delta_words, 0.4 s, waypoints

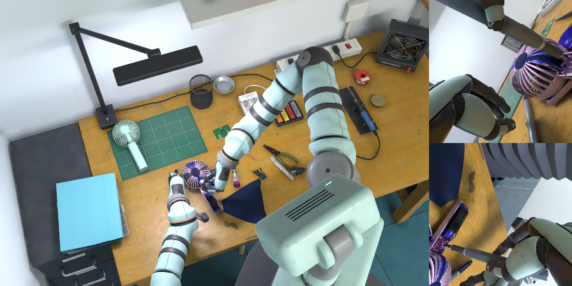R -26 1340 590, -67 73 13, 5 22 -97, 1, tips 13 30 104, 13 50 106, 6 37 52. L -126 1406 617, -28 88 38, 5 41 -91, 9, tips 12 -29 104, 17 -50 105, 4 -50 105. Camera 1460, 0 88 48, 100 0 0

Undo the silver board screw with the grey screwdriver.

R down 1 away 1 tipnear 1 ccw 17 tipright 4 close 1t502513495i503485494m500500500 L right 0 close 1t500500500i501500501m500500500
